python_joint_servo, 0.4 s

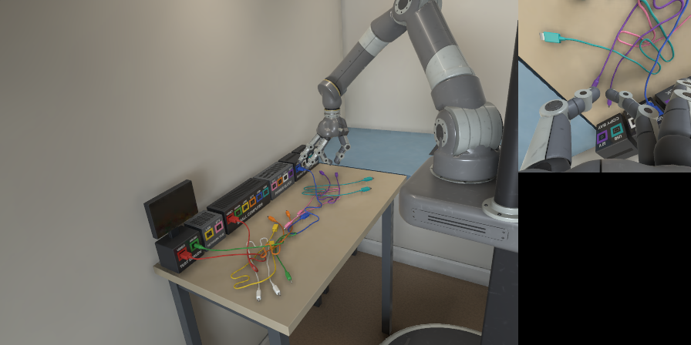R joints 50 41 31 100 -38 53 -80, 571 -242 80, 3 4 -100, 54 84 5, 8, tips 0 -20 174, 30 120 162, 0 12 175, -30 122 159. Torso joints 746. Base. Camera -143 940 653, 63 -67 -40, -76 -64 -13
arm.servo_j([0.873, 0.723, 0.541, 1.737, -0.668, 0.929, -1.390])
arm.gripper.move(0.008)
arm.move_thumb(0.000, -0.020, 0.174)
arm.move_index(0.030, 0.120, 0.162)
arm.move_middle(0.000, 0.012, 0.175)
arm.move_ring(-0.030, 0.122, 0.159)
torso.move(0.746)
base.move(0.000, 0.000, 0.000)

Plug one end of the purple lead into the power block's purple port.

arm.servo_j([0.876, 0.724, 0.518, 1.741, -0.640, 0.900, -1.308])
arm.gripper.move(0.021)
arm.move_thumb(0.000, -0.023, 0.176)
arm.move_index(0.030, 0.124, 0.158)
arm.move_middle(0.000, 0.021, 0.178)
arm.move_ring(-0.030, 0.125, 0.157)
